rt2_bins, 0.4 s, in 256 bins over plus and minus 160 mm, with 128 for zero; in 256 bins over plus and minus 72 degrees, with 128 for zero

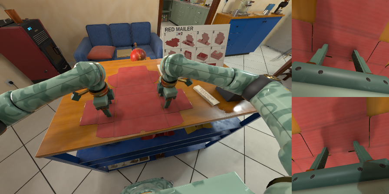R 487 -172 17, 4 0 -100, -100 1 -4, 68. L 490 111 16, 3 -1 -100, 100 0 3, 66. Base. Head -11 49. Camera 182 -15 417, 65 -12 -75, -19 -98 0

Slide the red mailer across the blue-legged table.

0 143 145 128 128 128 128 104 143 146 128 128 128 128 102 128 128 128 128 128
